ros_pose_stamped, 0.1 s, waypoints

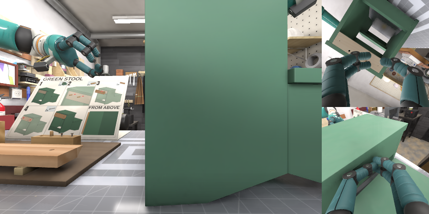R 554 22 1244, 22 85 -47, 97 -25 0, 0, tips 0 -2 142, 12 2 146, -12 1 146. L 442 337 1198, 29 -90 -31, 75 42 -51, 17, tips 0 18 129, 12 -17 131, -12 -16 131. Base. Head 25 0. Camera 189 37 1080, 91 42 0, 42 -91 0
right_pose: {position: {x: 0.5538, y: 0.0216, z: 1.2439}, orientation: {x: -0.678, y: -0.525, z: -0.406, w: 0.316}}
right_gripper: {position: 0.0000}
right_thumb: {thumb_x: 0.0000, thumb_y: -0.0018, thumb_z: 0.1418}
right_index: {index_x: 0.0115, index_y: 0.0021, index_z: 0.1460}
right_middle: {middle_x: -0.0115, middle_y: 0.0008, middle_z: 0.1458}
left_pose: {position: {x: 0.4424, y: 0.3368, z: 1.1979}, orientation: {x: 0.273, y: 0.763, z: -0.464, w: 0.358}}
left_gripper: {position: 0.0174}
left_thumb: {thumb_x: 0.0000, thumb_y: 0.0180, thumb_z: 0.1292}
left_index: {index_x: 0.0115, index_y: -0.0165, index_z: 0.1308}
left_middle: {middle_x: -0.0115, middle_y: -0.0164, middle_z: 0.1307}
base: {forward: 0.0000, left: 0.0000, turn_left: 0.000}
head: {pan: 0.438, tilt: 0.000}

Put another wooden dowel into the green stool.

right_pose: {position: {x: 0.5517, y: 0.0268, z: 1.2437}, orientation: {x: -0.681, y: -0.524, z: -0.403, w: 0.315}}
right_thumb: {thumb_x: 0.0000, thumb_y: -0.0048, thumb_z: 0.1434}
right_index: {index_x: 0.0115, index_y: -0.0015, index_z: 0.1446}
right_middle: {middle_x: -0.0115, middle_y: -0.0007, middle_z: 0.1455}
left_pose: {position: {x: 0.4109, y: 0.3810, z: 1.1541}, orientation: {x: 0.359, y: 0.805, z: -0.366, w: 0.299}}
left_gripper: {position: 0.0179}
left_thumb: {thumb_x: 0.0000, thumb_y: 0.0179, thumb_z: 0.1292}
left_index: {index_x: 0.0115, index_y: -0.0163, index_z: 0.1307}
left_middle: {middle_x: -0.0115, middle_y: -0.0164, middle_z: 0.1300}
base: {forward: -0.0004, left: 0.0003, turn_left: 0.000}
head: {pan: 0.436, tilt: 0.001}
